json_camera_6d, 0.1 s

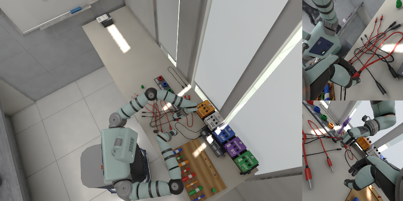R 152 255 1419, 7 43 90, 81 -55 19, 20, tips 13 23 104, 18 55 105, 3 55 105. L 195 137 1492, 8 43 90, 95 -30 6, 8, tips 13 -28 104, 17 -49 105, 3 -49 105. Base. Camera 1509, -8 -42 -90
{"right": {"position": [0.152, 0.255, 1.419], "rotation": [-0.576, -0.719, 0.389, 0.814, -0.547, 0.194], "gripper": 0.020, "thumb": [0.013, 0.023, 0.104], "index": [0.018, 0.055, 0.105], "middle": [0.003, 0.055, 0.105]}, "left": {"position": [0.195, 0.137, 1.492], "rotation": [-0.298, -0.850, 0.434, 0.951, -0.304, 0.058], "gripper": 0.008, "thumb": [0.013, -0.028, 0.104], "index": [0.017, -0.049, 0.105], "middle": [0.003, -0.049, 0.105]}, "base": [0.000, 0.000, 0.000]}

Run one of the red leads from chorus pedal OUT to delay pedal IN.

{"right": {"position": [0.146, 0.225, 1.455], "rotation": [-0.402, -0.814, 0.419, 0.912, -0.398, 0.102], "gripper": 0.020, "thumb": [0.013, 0.023, 0.104], "index": [0.018, 0.056, 0.105], "middle": [0.003, 0.055, 0.105]}, "left": {"position": [0.202, 0.116, 1.468], "rotation": [-0.355, -0.830, 0.431, 0.931, -0.354, 0.085], "gripper": 0.000, "thumb": [0.015, -0.046, 0.098], "index": [0.017, -0.038, 0.101], "middle": [0.004, -0.043, 0.103]}, "base": [0.000, 0.000, 0.001]}
